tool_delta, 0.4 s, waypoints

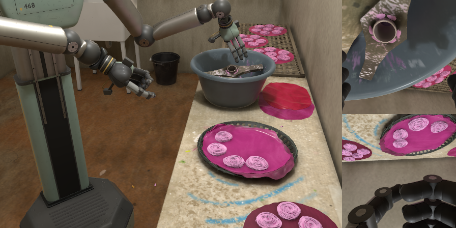R -77 523 1053, 80 59 -8, 10 0 100, 0, tips 0 -1 145, 23 11 109, 0 12 109, -23 11 109. L 268 567 1588, 31 86 40, -38 -27 89, 125, tips 0 72 145, 23 -71 146, 0 -71 146, -23 -71 146. Camera 798, -1 49 87, 100 2 0

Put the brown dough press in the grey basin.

R500500500t500500500i500500501m500500500r500500501 L475505432486478500501t500501500i500501500m500500500r500500500
